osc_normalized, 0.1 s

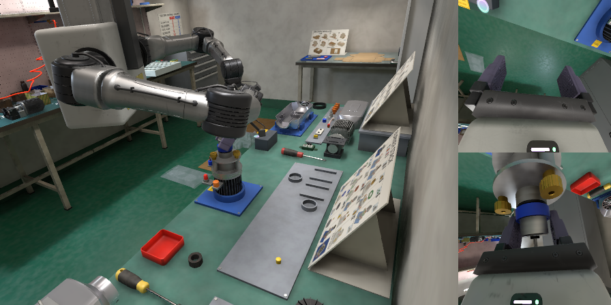R 358 -30 215, -56 -11 -82, 19 -98 0, 51. L 400 250 232, 0 0 -100, -38 -92 0, 94. Base. Camera 430 -943 637, -5 89 -45, 100 2 -8

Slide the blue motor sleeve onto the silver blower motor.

[0.000, 0.000, -0.005, 0.000, 0.000, 0.000, 0.13, 0.000, 0.000, 0.000, 0.000, 0.000, 0.000, -1.00, 0.000, 0.000, 0.000]
